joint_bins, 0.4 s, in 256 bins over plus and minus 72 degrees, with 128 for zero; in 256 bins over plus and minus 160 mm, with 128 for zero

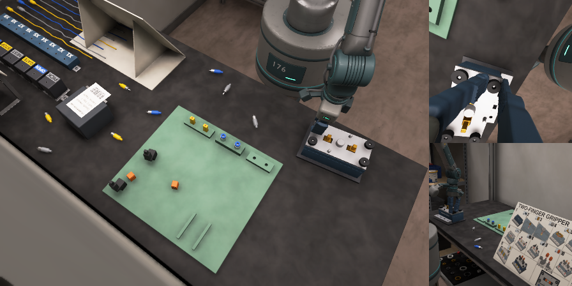R joints -27 26 124 5 38 -73, 385 198 85, -13 -1 -99, -98 -12 13, 24. Torso joints 220. Base. Camera 948 195 810, -41 -27 -87, -53 85 -1

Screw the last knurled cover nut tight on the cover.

131 126 132 144 119 201 0 128 128 128 128
